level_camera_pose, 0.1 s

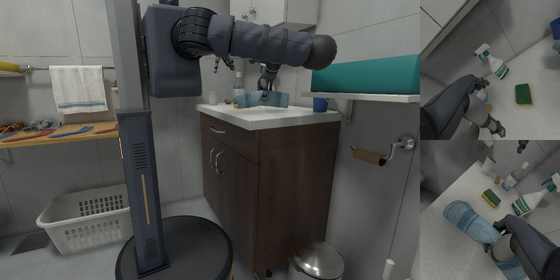R 255 74 1026, 0 100 0, -13 0 99, 10, tips 16 37 123, 21 61 125, 4 63 124, -13 60 122, -27 61 110. L 87 -82 1283, 13 99 5, -90 14 -40, 96, tips 15 12 123, 21 -106 124, 4 -107 125, -12 -107 121, -28 -101 104. Base. Camera 1000, -1 26 97, 100 3 0
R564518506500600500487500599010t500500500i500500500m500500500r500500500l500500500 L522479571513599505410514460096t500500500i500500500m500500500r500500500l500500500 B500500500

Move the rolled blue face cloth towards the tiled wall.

R565518508500600500497500600000t501508497i500493498 Ll499497498
